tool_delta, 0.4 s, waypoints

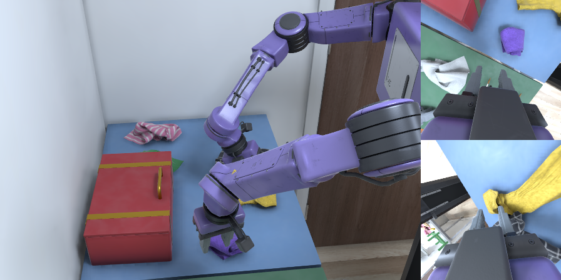R 121 823 977, 50 86 -11, -83 51 21, 33. L -3 751 691, -9 97 24, 93 0 36, 40. Base. Camera 890, -1 57 82, 100 2 0

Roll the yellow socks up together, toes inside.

R501461517439501500507 L500500500 B500500500
